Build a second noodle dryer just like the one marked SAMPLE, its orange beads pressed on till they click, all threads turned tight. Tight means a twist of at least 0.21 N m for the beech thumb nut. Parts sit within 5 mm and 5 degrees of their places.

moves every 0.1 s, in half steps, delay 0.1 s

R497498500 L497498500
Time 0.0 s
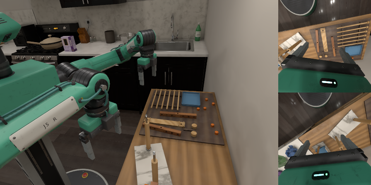C530 R466601344499600500557501582110e405556275 L505598451501600500557500582110e464584524

R497494500 L496494499
R496484499e501486501 L496482499e500482500
R496468499e501470501 L497468500e500466500
R496454499e501460501 L497454500e500454500
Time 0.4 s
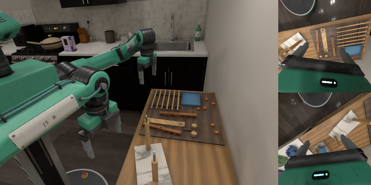C530 R466599344499600500557501582110e405555275 L506595451501600500557500582110e464583524

R497446500e502456504 L496446499e503450497
R497452500e503460503 L496450499e503452497
R497456500e503460503 L497454500e500454500
R496458499e501460501 L497458500e500456500
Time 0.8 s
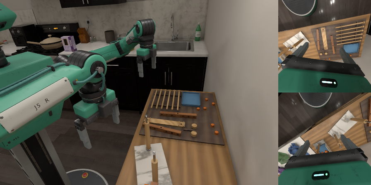C530 R466588344499600500557501582110e405544275 L505584451501600500557500582110e464571524

R496456499e501460501 L497458500e501456499
R496456499e501460501 L496454499e501454499
R497458500e503462503 L496456499e501456499
R497462500e503464503 L497462500e500460500
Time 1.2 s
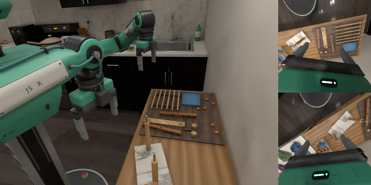C530 R466578344499600500557501582110e405535275 L505575451501600500557500582110e464562524

R497462500e503464503 L497462500e500460500
R497462500e501464501 L497460500e500458500
R496466499e503466500 L496464499e500462500
R496478499e503476500 L496478499e500472500
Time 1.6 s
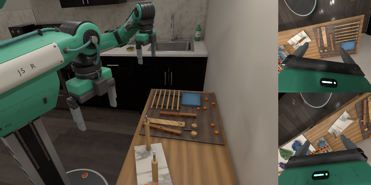C530 R466572344499600500557501582110e405529275 L506569451500600500557500582110e464556524

hold
hold
hold
hold
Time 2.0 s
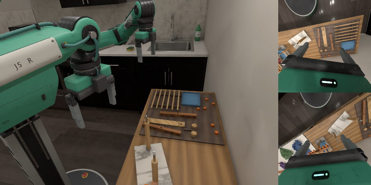C530 R466570344499600500557501582110e405526275 L505567451500600500557500582110e464554524

hold
R496498499 B500502501
B501508506
B502516512
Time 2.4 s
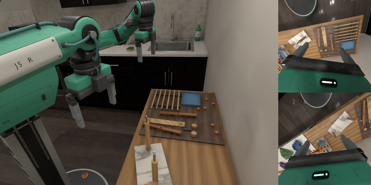C530 R466570345499600500556500583110e407526276 L505567452501600500556499583110e464554526

B502525519
B502533525
B503541530
B504548535
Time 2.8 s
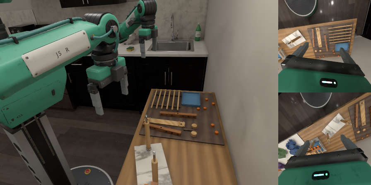C530 R479570363499600500550501586110e424526290 L510567473501600500550500586110e463554543

B504554540
B503558543
B503562546
B504565548
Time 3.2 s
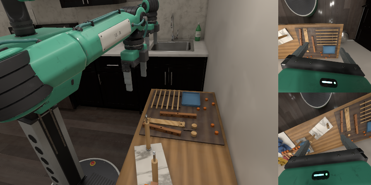C530 R497571398499600500539501592110e451526319 L515567511500600500539500592110e459554575

B504566549
B504566549
B504565548
B504562546
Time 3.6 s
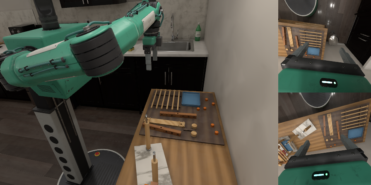C530 R513570442499600499526501597110e479526356 L514567556500600500526500597110e450554610

B503559544
B503555541
B503549536
B503541531
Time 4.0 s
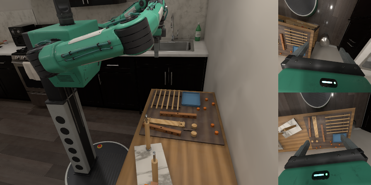C530 R520570475499600499515501599110e494526382 L509567588501600500515500599110e441553633

B503534526
B503526520
B502518513
B500509506
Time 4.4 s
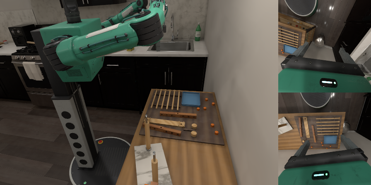C530 R523570498499600499508501600110e505526407 L504567610500600500508500600110e432553653

hold
hold
hold
hold
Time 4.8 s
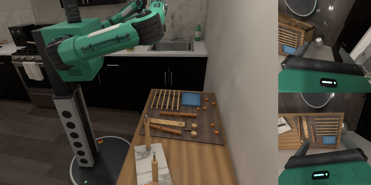C530 R523570498499600500508500600110e505526408 L503567610501600501508499600110e431553653

hold
hold
hold
hold
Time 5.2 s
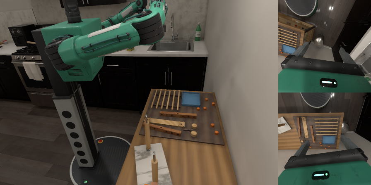C530 R523570499499600499508501600110e505526408 L504567611500600500508500600110e431554653

hold
hold
R508520500500490500460
R520546502500478500460
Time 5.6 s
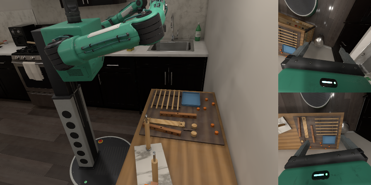C530 R523571498499600499507501600108e505526408 L504567611500600500508500600110e431553653

R534572501500468500460
R541586502500460500460
R547596502501454499460
R548602503501452499475e509558514
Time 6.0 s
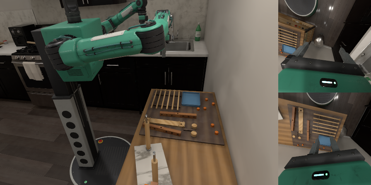C530 R532589499499600499478500597018e508539410 L504567611500600500508500600110e431553653

R548604503501452499500e508554521
R550604504501452499500
R550604504501450499500
R551604503501450499500
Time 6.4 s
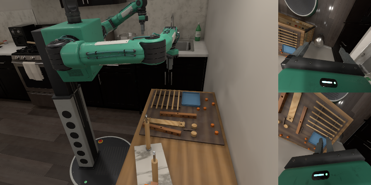C530 R543612500499600500445500583012e509551414 L504567611501600500508500600110e431554653

R551604503501452499500
R551604503499452499500e500554543
R550602504500450497500e498550547
R550602504501452499500e494554548
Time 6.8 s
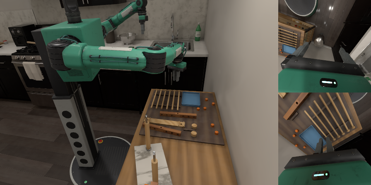C530 R553631501499600499422499562012e510560420 L504567611500600500508500600110e431554653

R546596503501456499500e493556553
R543584503501460499500e491550556
R533564502500468497500e490538547
R521546500500478497500e492528539
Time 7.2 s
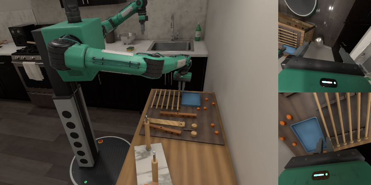C530 R563653502498600499405499533012e508573432 L504567611500600500508500600110e431553653

R510522501501488499500
hold
hold
hold
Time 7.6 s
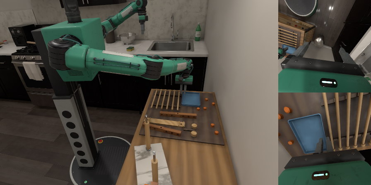C530 R565656502499600500404499527012e507575434 L504567611500600500508500600110e431553653

hold
hold
R497496497
R496496496
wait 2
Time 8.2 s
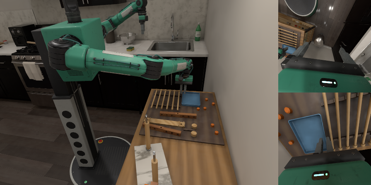C530 R565655502499600500404499527012e507574434 L504567611500600500508500600110e431553653

hold
hold
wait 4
R497512497
R497528497
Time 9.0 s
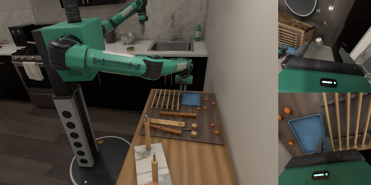C530 R565656502499600500404499528012e507574433 L504567611500600500508500600110e431553653

R496542499499500499500
R497544497
R497536497
R494522498500498500500
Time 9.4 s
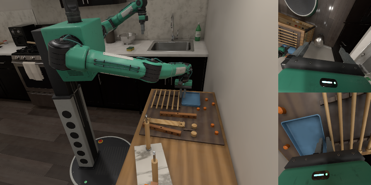C530 R564665502499600499404500527012e506580437 L504567611500600500508500600110e431553653

R497510497
R497502497
hold
R499496499501500499488
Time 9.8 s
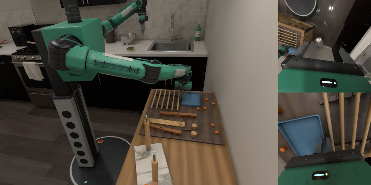C530 R564667502499600499404499527012e505581437 L504567611500600500508500600110e431553653

R499498499
hold
hold
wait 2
R496484496
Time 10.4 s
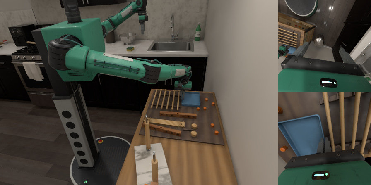C530 R564667502500600499404500527002e505581437 L504567611500600500508500600110e431553653

R494470492
R485454478e512470462
R472446462500498500500
R460440440500496500500
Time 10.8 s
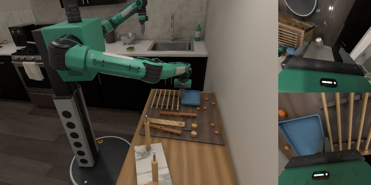C530 R561659498500600499403500526002e507576427 L504567611500600500508500600110e431553653

R446440422500494500500
R437440412500492500500
R434442406500492503500e486458389
R432442405500494503500
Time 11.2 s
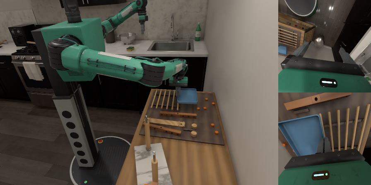C530 R549647481500600500402500521002e506567403 L504567611500600500508500600110e431554653

R432442405499494501500
R432442405499492501500
R433440403499492501500e454462398
R432442405499494501500e447460400
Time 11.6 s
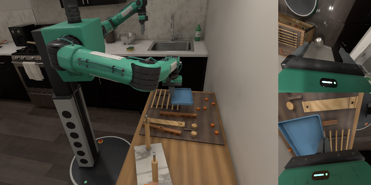C530 R537637464500600499401500517002e500561385 L504567611500600500508500600110e431554653

R432442405500494500500e441462404
R432442405499492501500e434464406
R432442405499492501500e427468411
R432442405499494501500e418468414 Le503494500
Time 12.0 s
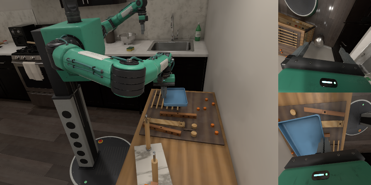C530 R521623443500600499401500511002e483552360 L504567611500600500508500600110e431554653

R432442402499494501500e409472416
R432442402500492500500e401474422
R432444405500492500500
R432450402499492501500
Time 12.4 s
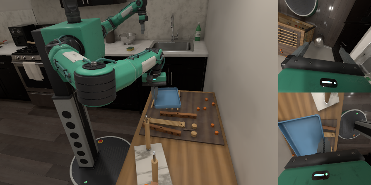C530 R507611423500600500400500506002e462546343 L504567611500600500508500600110e431553653

R429460399499494501500
R427472398500494500500
R426484397499492501500
R424492395499492501500
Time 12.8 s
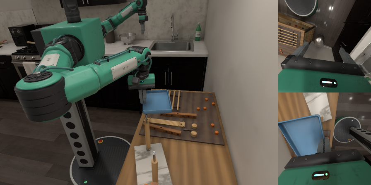C530 R492605403500600500400500501002e433547332 L504567611500600500508500600110e431553653

R426496394499492501500
R424498393500492500500
R423500394500492500500e343522505
R426504399499494501500e359526517
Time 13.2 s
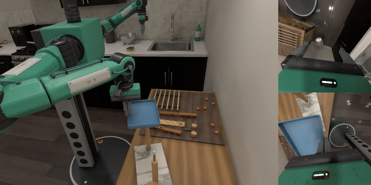C530 R476605381500600500400500495002e399551330 L503567610500600500508500600110e431553653

R432514408499494501500
R447536424497494500500
R461560444
R478586470499498499500
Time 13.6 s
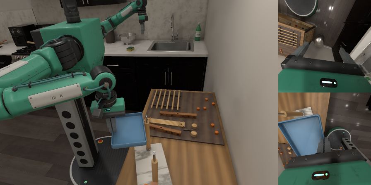C530 R465613365499600500400499491002e379554334 L503567610501600500508500600110e431553653

R491608486e499496501
R497620497e522496493
R499622499e539494489
R499616501e549494487
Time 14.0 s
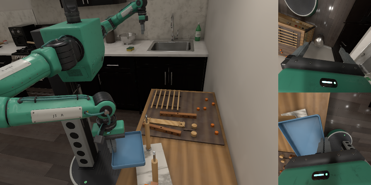C530 R464637364499600500400499491002e382552333 L504567610500600500508500600110e431553653

R499604501e554498487
R499582501e552500490
R497558500500500500500e539500492
R497526500e521502497
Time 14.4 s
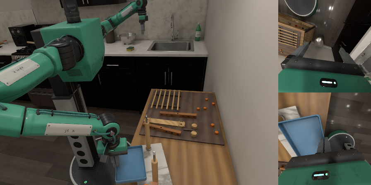C530 R464654364499600499400499491002e391552331 L504567610500600500508500600110e431553653

R499506501e506502500
hold
hold
hold
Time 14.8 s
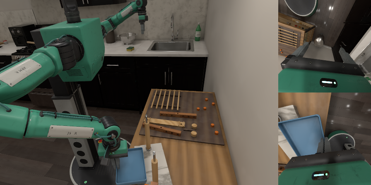C530 R464657364499600500400499491002e393552331 L503567610501600500508500600110e431553653

hold
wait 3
R511502502
R527504505
R543506509
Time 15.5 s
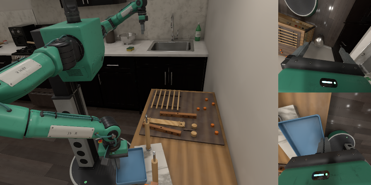C530 R465657364499600500400499491002e394553330 L503567610500600500508500600110e431553653

R553508510
R557510511500498500500
R559510512
R553510510501500499500
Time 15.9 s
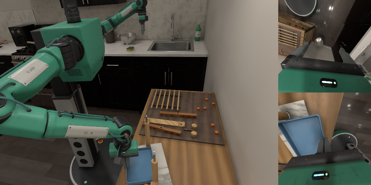C530 R477659366498600500400498490002e412553329 L504567610500600500508500600110e431553653

R543512509501500499500
R529512507
R517512505
R506510500500500500500
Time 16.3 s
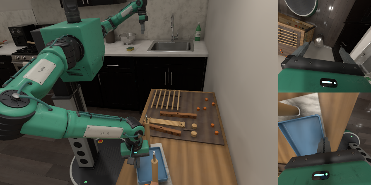C530 R485662367499600500401499490002e421554330 L504567610500600500508500600110e431553653

R500508500
hold
hold
hold
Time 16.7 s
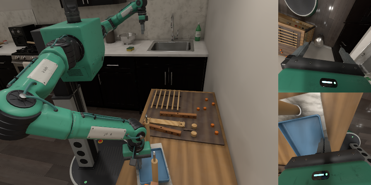C530 R486664367499600500400499490002e422555330 L503567610500600500508500600110e431553653

hold
hold
R499500501501500501500
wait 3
R497500500500500500515
hold
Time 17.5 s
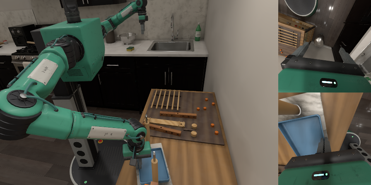C530 R486664368498600500400498490004e422555330 L504567610500600500508500600110e431553653

hold
hold
R497492500
R496480502
R489468512500496500500
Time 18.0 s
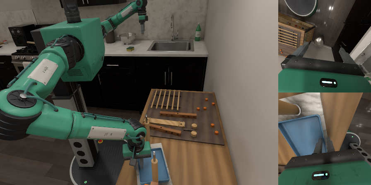C530 R486663368498600500400498490017e421554330 L504567610500600500508500600110e431553653

R477462525500494500500
R463464547500490500539
R446472570500486500500
R433482588500480500500
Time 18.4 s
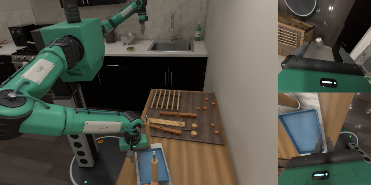C530 R482657373498600500401498486018e417554329 L504567610500600500508500600110e431553653

R429492598501478499500
R434498604501476499500
R441502608501472501500
R461502613501468501500
